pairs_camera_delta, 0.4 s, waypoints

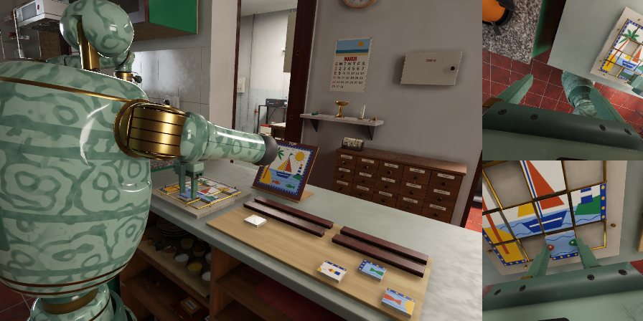R -190 116 971, -6 97 26, 77 21 -60, 51. L -460 -190 1077, -5 97 26, 84 18 -50, 110. Base. Camera 413, 6 -97 -26

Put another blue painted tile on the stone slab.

R: position x=-1 y=+10 z=+3 rotation rx=-0.1 ry=+0.0 rz=+0.0 grip=+15 | L: position x=+0 y=+0 z=+0 | base forward=+0 left=+0 turn_left=+0.0
